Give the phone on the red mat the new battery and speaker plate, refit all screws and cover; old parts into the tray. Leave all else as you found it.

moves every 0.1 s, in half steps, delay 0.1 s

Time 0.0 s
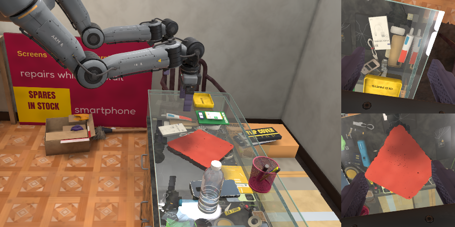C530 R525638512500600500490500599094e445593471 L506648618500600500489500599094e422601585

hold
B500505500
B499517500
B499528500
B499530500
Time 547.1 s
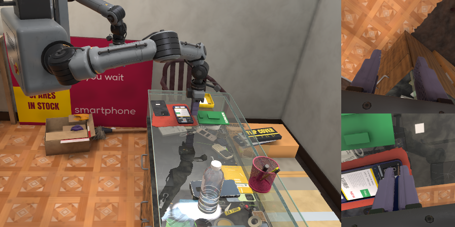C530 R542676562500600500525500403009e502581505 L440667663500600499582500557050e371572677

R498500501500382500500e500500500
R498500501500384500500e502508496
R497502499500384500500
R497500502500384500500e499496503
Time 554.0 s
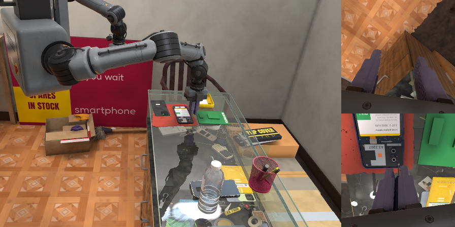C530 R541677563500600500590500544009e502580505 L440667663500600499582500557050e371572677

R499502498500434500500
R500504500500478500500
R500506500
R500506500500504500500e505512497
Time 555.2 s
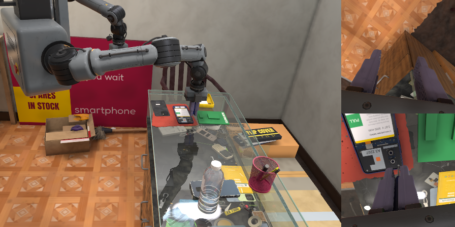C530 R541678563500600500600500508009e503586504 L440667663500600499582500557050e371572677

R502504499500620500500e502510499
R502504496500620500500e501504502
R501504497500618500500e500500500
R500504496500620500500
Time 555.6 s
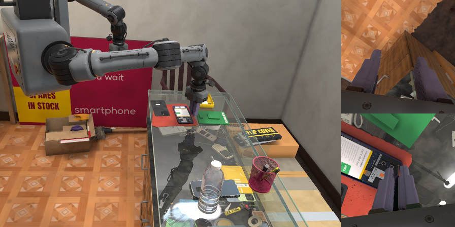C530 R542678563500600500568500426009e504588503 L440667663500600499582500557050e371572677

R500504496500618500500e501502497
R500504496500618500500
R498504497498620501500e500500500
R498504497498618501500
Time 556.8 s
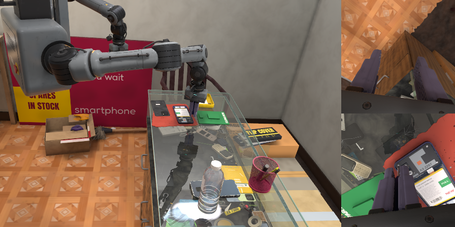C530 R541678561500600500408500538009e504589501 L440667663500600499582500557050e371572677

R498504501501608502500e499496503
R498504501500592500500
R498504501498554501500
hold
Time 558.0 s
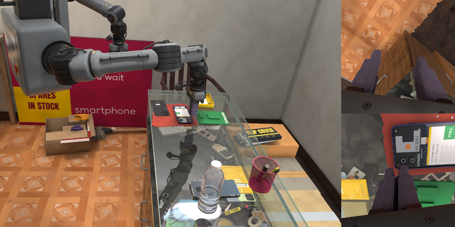C530 R541678562500600500470500595009e504589502 L440667663500600499582500557050e371572677

R496480500500490500500e495474503
R496482505500458500500e492464507
R492492507500422500500e493472508
R488498507500402500500e496484505
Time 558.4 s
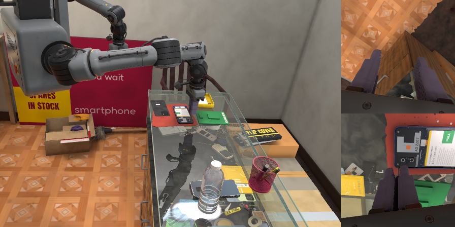C530 R540675562500600500456500590009e503584502 L440667663500600499582500557050e371572677

R486498508500392500500
R486500508500390500500
R487500510500390500500
R486500508500390500500
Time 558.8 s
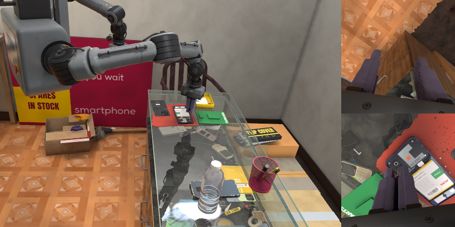C530 R537675564500600500405500531009e502581503 L440667663500600499582500557050e371572677

R485500511500390500500e498494505
R487500510500390500500e498498505
R486500508500390500500e499500503
R486498508500390500500e499498503
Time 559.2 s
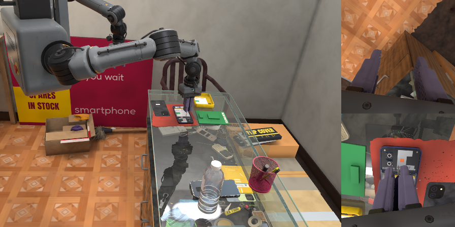C530 R534675566500600500409500459009e501579505 L440667663500600499582500557050e371572677

R486500508500388500500e499498503
R487500510500388500500e498496505
R485500511500390500500e499500503
R485500511500390500500e499498503
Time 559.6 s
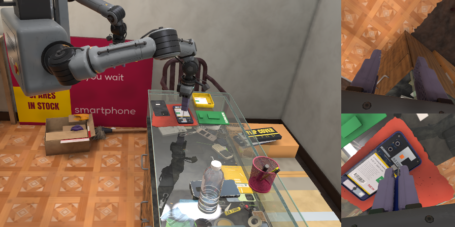C530 R531675568500600500482500402009e501578505 L440667663500600499582500557050e371572677

R486500508500388500500e500500504
R487498510500388500500
R486500508500390500500e499498503
R486500508501390502500
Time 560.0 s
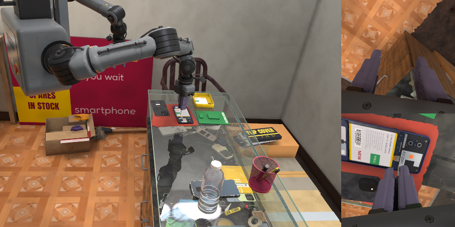C530 R528675570500600500562500422009e501578507 L440667663500600499582500557050e371572677

R486502508501390502500e499500503
R485500511500390500500e498498505
R486500508500390500500e500502504
R487498510500388500500e498496505
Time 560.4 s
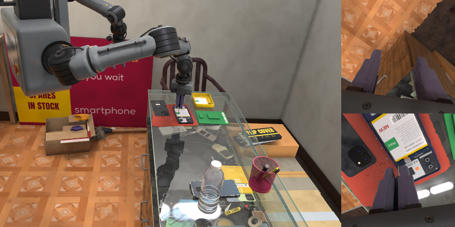C530 R525675572500600500600500495009e500577507 L440667663500600499582500557050e371572677

R487500510500390500500e498496508
R487500510500400500500e498498505
R490500506500416500500
R495498503500452500500
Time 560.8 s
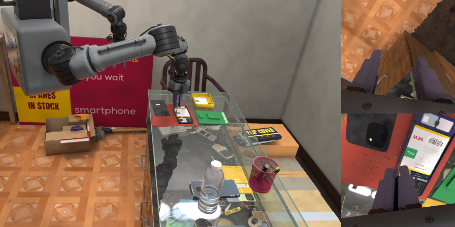C530 R522675574500600500572500569009e500577509 L440667663500600499582500557050e371572677

R498498501500484500500
R500500500
hold
R500502500
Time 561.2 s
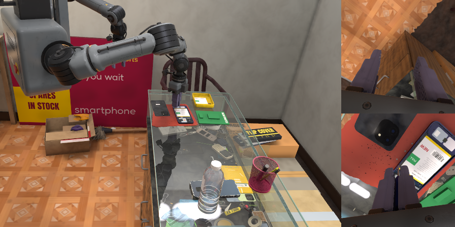C530 R521674575500600500555500584009e500576509 L440667663500600499582500557050e371572677

R496510500
R489516501
R492518502
R498514501
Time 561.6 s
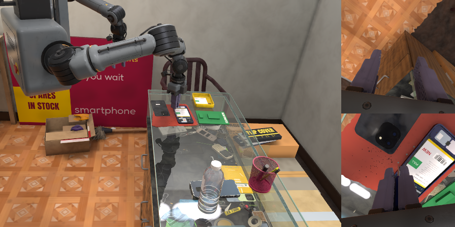C530 R520677575500600500555500584009e500577509 L440667663500600499582500557050e371572677

R500510500
R500508500
R499506498
R500504500
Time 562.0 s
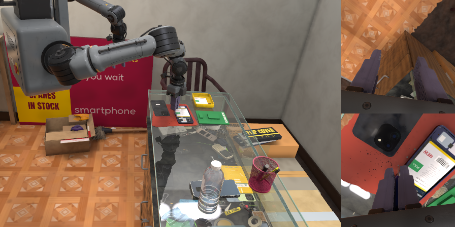C530 R520679575500600500555500584009e500578510 L440667663500600499582500557050e371572677

hold
R500502500
hold
hold
hold
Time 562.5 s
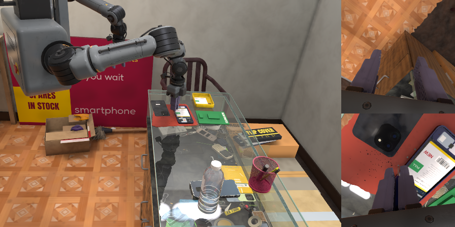C530 R520679575500600500555500584009e500578510 L440667663500600499582500557050e371572677

R500498500
R500494500
R500482500
R503474498
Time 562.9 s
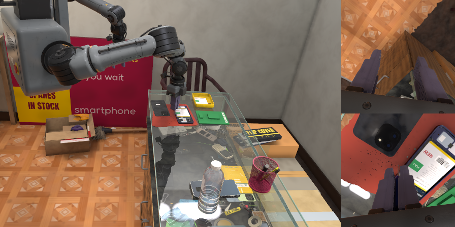C530 R520679575500600500555500584009e500578510 L439667663500600499582500557050e371572677

R517480497
R536488494
R557494491
R571498487
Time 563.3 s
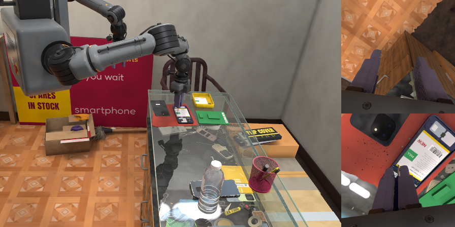C530 R525674574500600500555500584009e500576509 L439667663500600499582500557050e371572677

R568502489
R552504491
R529508495
R512512498
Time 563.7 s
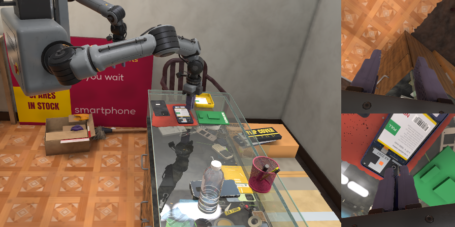C530 R538675571500600500555500584009e500578512 L440667663500600500582500557050e371572677

R504510500
hold
hold
hold
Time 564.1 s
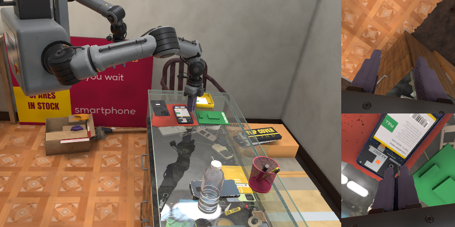C530 R539677571500600500555500584009e500579513 L440667663500600499582500557050e371572677

hold
hold
R500502500
R500506500
R500508500
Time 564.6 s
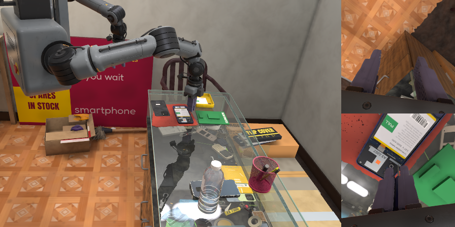C530 R539677571500600500555500584009e500580513 L440667663500600499582500557050e371572677

R500506500
R500504500
hold
hold
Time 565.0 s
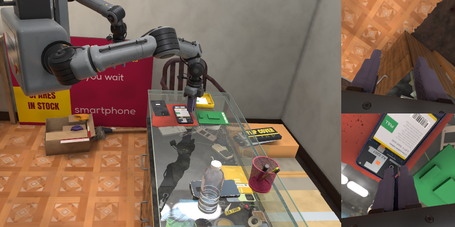C530 R539678571500600500555500584009e501580513 L440667663500600499582500557050e371572677

R500504500500522500500
R500504500500548500500
R502506499500568500500
R502506499500586500500
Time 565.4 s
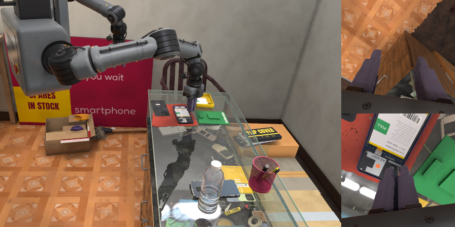C530 R539678571500600500573500568009e501581513 L440667663500600499582500557050e371572677

R502504499500602500500
R502504499500614500500
R502506499500618500500
R503506498500618500500e504518495
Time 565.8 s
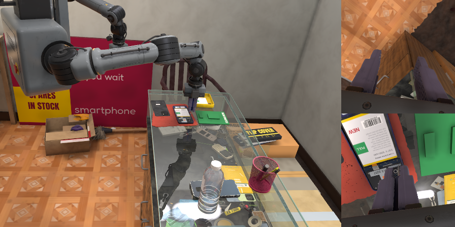C530 R540678572500600500600500496009e502586512 L440667663500600499582500557050e371572677

R502504496500618500500e502506495
R502504496500620500500e501502497
R501504497499620498500e501502497
R501504497499618498500e500498496
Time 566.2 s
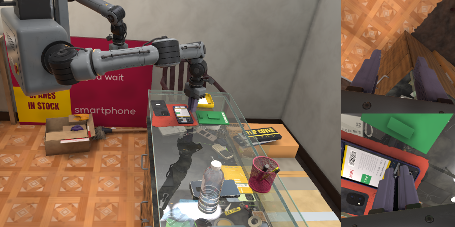C530 R541678571499600500559501419009e503588511 L440667663500600499582500557050e371572677

R500504496500618500500e501502497
R500504496500618500500e501502497
R498504497500618500500
R498504497498618501500e501504497
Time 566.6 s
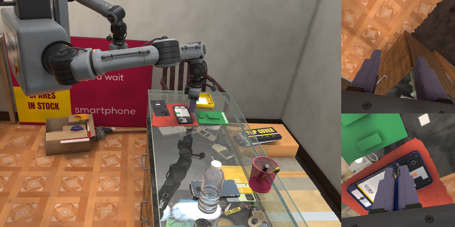C530 R541678571500600500473500404009e503588510 L440667663500600499582500557050e371572677

R498504497498618501500e498496501
R498504497500618500500e500498500
R496504498500618500500e501500497
R496504498500618500500e502504495
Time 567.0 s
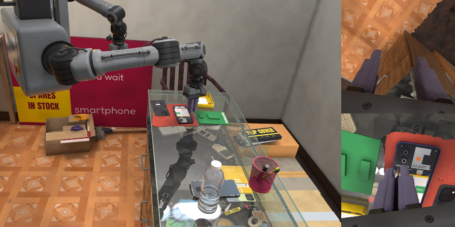C530 R540678570500600500408500461009e503588510 L440667663500600499582500557050e371572677

R497504499500618500500e500500500
R497504499500618500500e500500500
R496504500500618500500e501502502
R497504502500616500500e502508499
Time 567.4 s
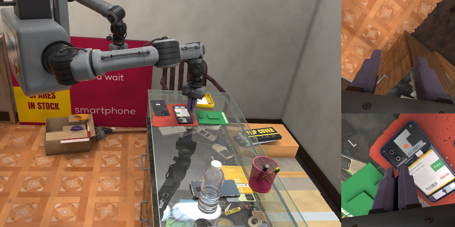C530 R540678570500600500412500548009e503588509 L440667663500600499582500557050e371572677

R497504502501608502500e500502504
R498504501501590502500
R498504501500554500500
hold
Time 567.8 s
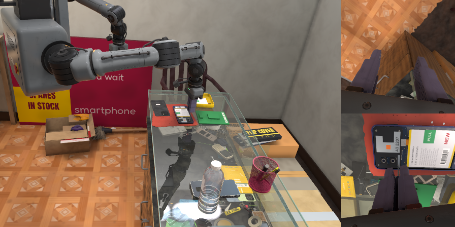C530 R539678571500600500467500594009e503589509 L440667663500600499582500557050e371572677

hold
hold
hold
hold
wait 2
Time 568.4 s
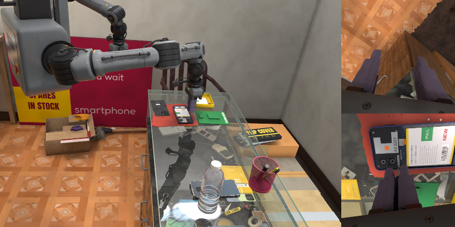C530 R539678571500600500470500595009e503589509 L440667663500600499582500557050e371572677

R499498498
R499492498500492500500
R500492500500452500500
R502496499500406500500e494474506
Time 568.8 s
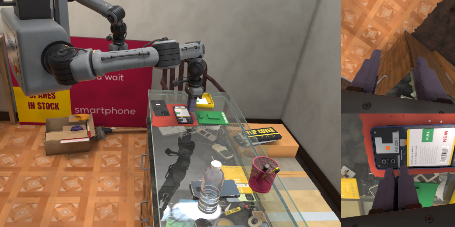C530 R539677570500600500463500593009e503589509 L439667663500600499582500557050e371572677

R502500499500388500500
R503498498500384500500
R503500498500382500500
R503500501500384500500e491472512
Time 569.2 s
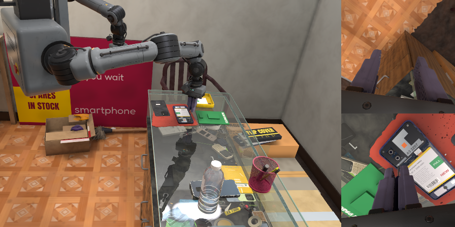C530 R540676570500600500405500533009e502584510 L440667663500600499582500557050e371572677

R503500501500384500500e493480508
R503498501500382500500e498496505
R503500501500384500500
R504500502500384500500e499502503
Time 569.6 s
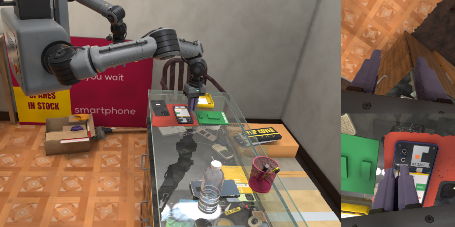C530 R540676570499600500415500447009e501581512 L440667663500600499582500557050e371572677

R502500503500382500500e503510501
R501502502500382500500e502506499
R501500502500384500500e499498498
R499500503500384500500e501502502
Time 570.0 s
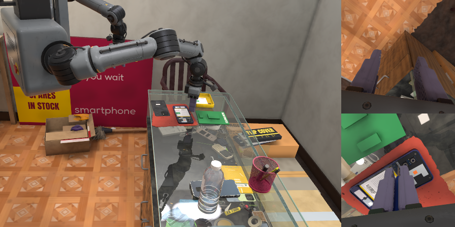C530 R541677571500600500489500401009e501581513 L440667663500600499582500557050e371572677

R499498503500382500500e500502500
R499500503500382500500
R498500504500384500500e500500500
R497498502500384500500e502506496
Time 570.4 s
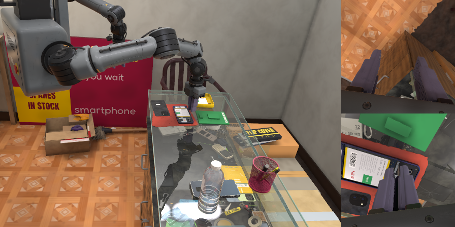C530 R540676571500600500571500430009e501581513 L440667663500600499582500557050e371572677

R497502499500382500500e501502497
R497500499501382502500e501500497
R498500501501384502500e501500497
R498502501500384500500
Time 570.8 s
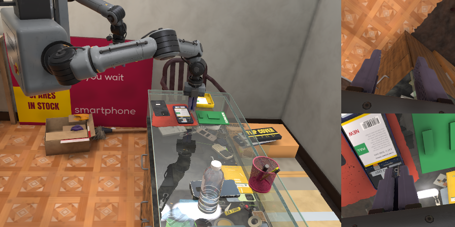C530 R540676571500600500600500501009e501581513 L439667663500600499582500557050e371572677

R497504499500382500500
R497502499500390500500
R499502498500434500500
R499504498500478500500
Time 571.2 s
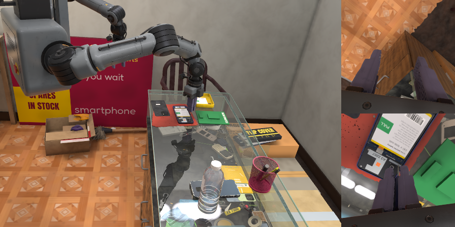C530 R539677571500600500559500581009e500578514 L440667663500600499582500557050e371572677

R499506498500496500500
R500506500500502500500e504512495
R501504502500522500500e509526492
R500504500500546500500
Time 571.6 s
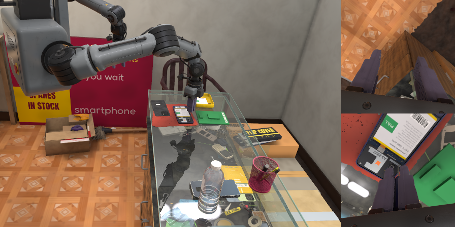C530 R539678571500600500558500582009e500578514 L440667663500600499582500557050e371572677

R500506500500568500500
R500506500500586500500
R502504499500602500500
R502504499500614500500
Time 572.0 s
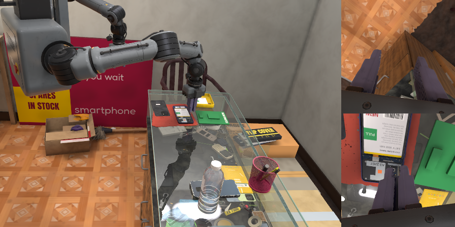C530 R540678572500600500592500539009e502583512 L440667663500600499582500557050e371572677

R502506499500620500500e506524494
R502506499500620500500
R502504499500618500500e502508499
R502504496500618500500e501502497
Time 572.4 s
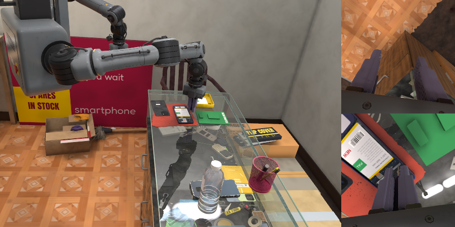C530 R540678571500600500588500453009e503588511 L440667663500600499582500557050e371572677

R501504497500620500500e501502497
R501504497500618500500e500500500
R500504496500618500500e502504499
R500504496500620500500e502504499
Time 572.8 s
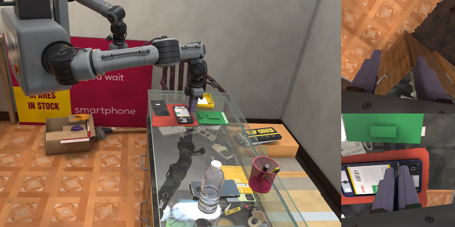C530 R541678571500600500518500402009e503588511 L440667663500600499582500557050e371572677

R498504497498618501500e501504497
R498504497498618501500e500502500
R498504497498618501500e501504497
R496504498500618500500e501500497
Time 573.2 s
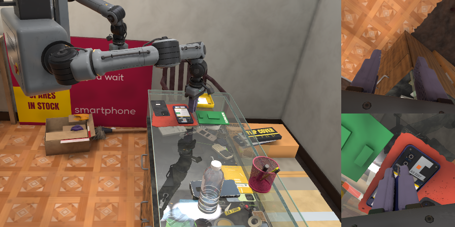C530 R541678570499600500434500425009e503588510 L440667663500600499582500557050e371572677

R496504498499620498500
R496504498498618501500e501504497
R496504498499618503500e499496503
R496504500500618500500e500500500
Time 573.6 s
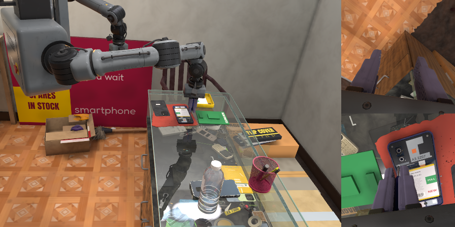C530 R540678570500600500400500505009e503589509 L440667663500600499582500557050e371572677

R496504500500618500500e500500500
R496504500500616500500e500500500
R497504502500608500500e499496503
R497504502500592500500
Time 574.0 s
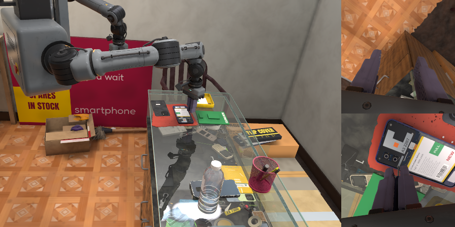C530 R539678570500600500441500580009e503588509 L440667663500600499582500557050e371572677

R498504501501554502500
hold
hold
hold
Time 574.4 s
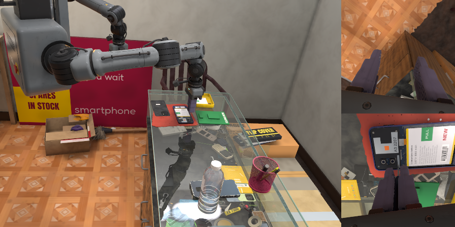C530 R539678571500600501470499595009e503589509 L440667663500600499582500557050e371572677

hold
hold
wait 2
R497498499
R497492499500492500500
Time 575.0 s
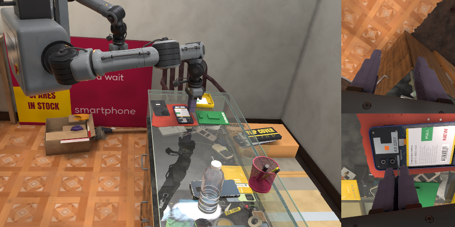C530 R539678571500600501470499595009e503589509 L440667663500600499582500557050e371572677

R502492499500452500500
R503496498500406500500e494476510
R502500499500386500500
R502498499500384500500
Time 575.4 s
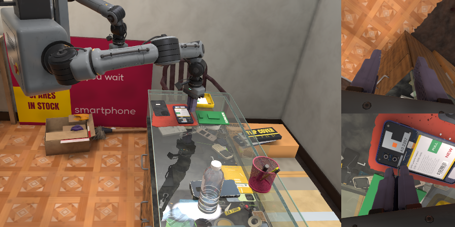C530 R539677570499600500429499570009e503586510 L440667663500600499582500557050e371572677

R502500499499384498500e492474509
R504500500499382498500
R504498500500382500500e497490506
R503498501500384500500
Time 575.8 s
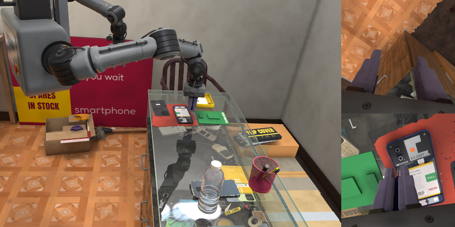C530 R540677570500600500401500488009e501581512 L439667663500600499582500557050e371572677

R503500501500384500500e499498503
R502500503500384500500e501506502
R501502502500384500500e502506499
R501500502500382500500e501504502
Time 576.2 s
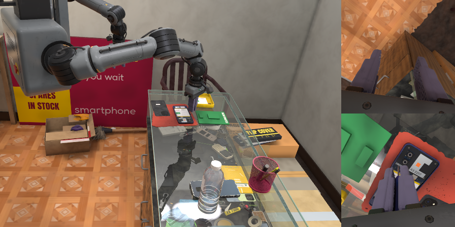C530 R540676570500600500438500422009e501581513 L440667663500600499582500557050e371572677

R501500502500382500500e500502504
R499500503500384500500e500502504
R499500503500384500500e500500500
R499500503500382500500e500500500
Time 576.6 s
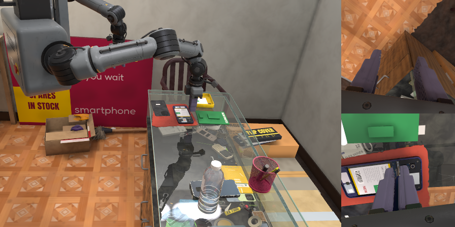C530 R540676571500600500534500406009e501581513 L440667663500600499582500557050e371572677

R499500503500382500500e500500500
R497500502500384500500e502504499
R497500502500384500500e501502497
R497500499501384502500e500498500
